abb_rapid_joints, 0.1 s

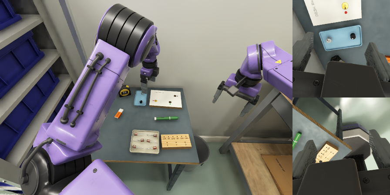R joints 113 -5 65 48 92 105 -166, 587 30 196, 0 0 -100, 0 -100 0, 94. L joints 135 -1 -26 85 41 -65 -90, 549 399 120, 0 0 -100, -97 -24 0, 94. Torso joints 614. Camera 112 52 611, 53 44 -72, 64 -77 0
T_ROB_R: MoveAbsJ [112.7,-4.5,64.6,48.5,91.9,104.5,-166.2], vmax, fine, tool0;
T_ROB_R: g_MoveTo 94.0;
T_ROB_L: MoveAbsJ [134.7,-1.3,-26.4,84.7,41.3,-65.2,-90.3], vmax, fine, tool0;
T_ROB_L: g_MoveTo 93.6;
Set_torso [614.0];

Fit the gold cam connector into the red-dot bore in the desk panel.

Stop;
